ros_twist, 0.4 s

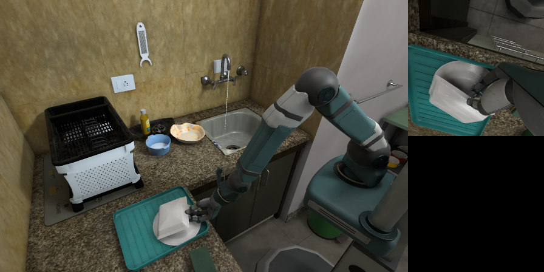R 398 485 67, 60 76 -25, -22 -14 -96, 0, tips 17 44 123, 22 56 126, 5 56 127. Base. Camera -20 775 762, 62 -54 -57, -65 -76 1

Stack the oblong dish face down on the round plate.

twist: {linear: {x: -0.005, y: -0.009, z: -0.037}, angular: {x: -0.32, y: 0.20, z: 0.00}}
gripper: {position: 0.000}
thumb: {thumb_x: -0.002, thumb_y: -0.013, thumb_z: 0.007}
index: {index_x: 0.001, index_y: 0.006, index_z: 0.004}
middle: {middle_x: 0.000, middle_y: 0.004, middle_z: 0.003}
cmd_vel: {linear: {x: 0.000, y: 0.000}, angular: {z: 0.000}}
